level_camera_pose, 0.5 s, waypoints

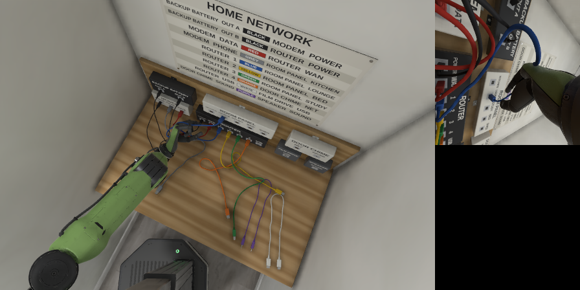R -80 1073 416, 99 -1 17, -14 -63 77, 11, tips 15 28 124, 15 65 125, 6 44 75, -10 40 66. Base. Camera 2063, -1 95 31, 100 1 0
R480768354599499517486437577011t500500500i500500500m500500500r500500500 B500500500

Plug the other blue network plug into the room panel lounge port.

R472779345598512519490447584011t501499500m501500500
